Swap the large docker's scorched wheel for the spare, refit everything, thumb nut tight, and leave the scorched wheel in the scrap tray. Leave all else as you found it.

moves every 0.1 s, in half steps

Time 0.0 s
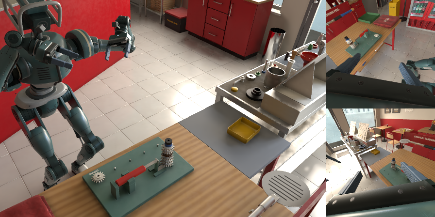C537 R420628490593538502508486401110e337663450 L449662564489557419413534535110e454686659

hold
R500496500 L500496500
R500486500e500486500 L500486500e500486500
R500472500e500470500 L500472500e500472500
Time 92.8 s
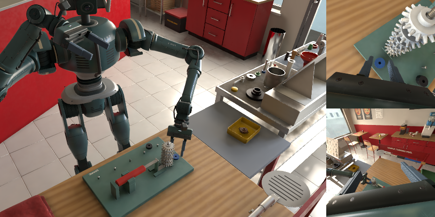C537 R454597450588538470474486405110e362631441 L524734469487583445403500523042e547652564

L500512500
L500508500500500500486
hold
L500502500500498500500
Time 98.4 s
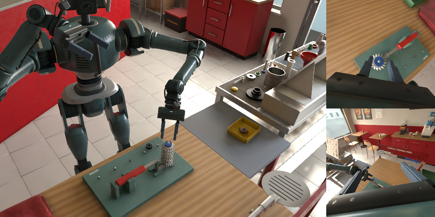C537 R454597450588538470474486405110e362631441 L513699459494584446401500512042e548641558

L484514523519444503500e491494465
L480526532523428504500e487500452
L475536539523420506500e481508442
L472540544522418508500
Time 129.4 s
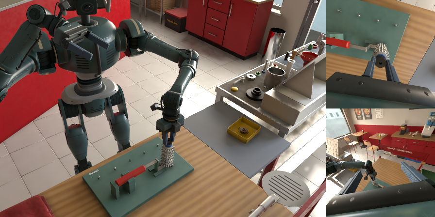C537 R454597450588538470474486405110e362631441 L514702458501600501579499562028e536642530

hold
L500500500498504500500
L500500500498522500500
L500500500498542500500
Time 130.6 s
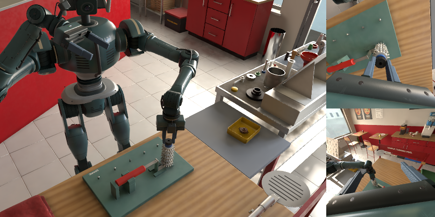C537 R454597450588538470474486405110e362631441 L514702458501600500600499507029e536642531

L498500498500502502521
hold
L500500500
L500498502
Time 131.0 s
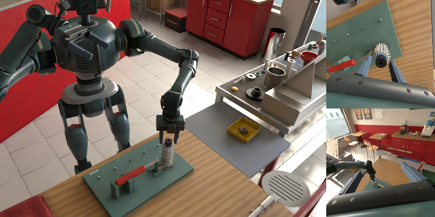C537 R454597450588538470474486405110e362631441 L514702458500600500600500506050e536642531

L500494502
L502486500
L502472500
L500460502498496498540
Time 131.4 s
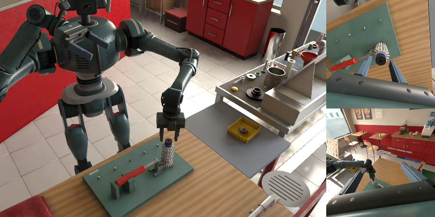C537 R454597450588538470474486405110e362631441 L514698458500600500600500507050e536640531

L495456519489482498540
L493460540480466500540
L493462560468452502540
L490462577458438506537
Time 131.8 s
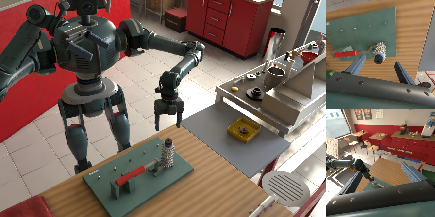C537 R454597450588538470474486405110e362631441 L513689468503598480594504535086e543637544

L487464584454432513500
L487466582451432519500
L488472567457444520500
L489480549469460518500
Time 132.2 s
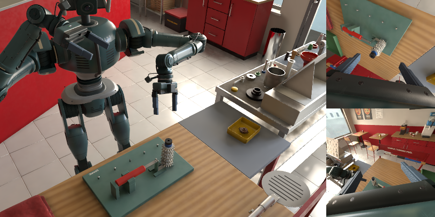C537 R454597450588537470474486405110e362631441 L511682484507586450567533566110e550638572

L495490525484478511500
L498498509495492505500
hold
hold
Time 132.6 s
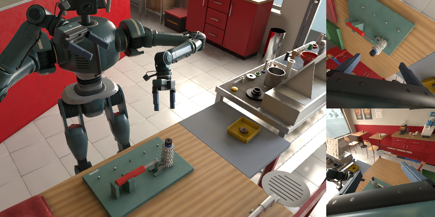C537 R454597450588538470474486405110e362631441 L510681486508584446561539569110e549639578

L500500500
hold
hold
hold
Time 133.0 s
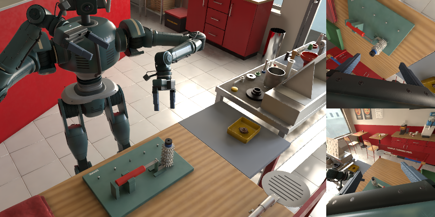C537 R454597450588538470474486405110e362631441 L510681486507584446561539569110e549639578

hold
hold
hold
hold
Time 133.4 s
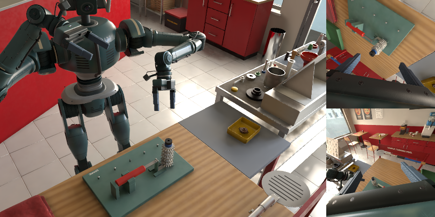C537 R454597450588538470474486405110e362631441 L510681486507584446561539569110e549639578

done
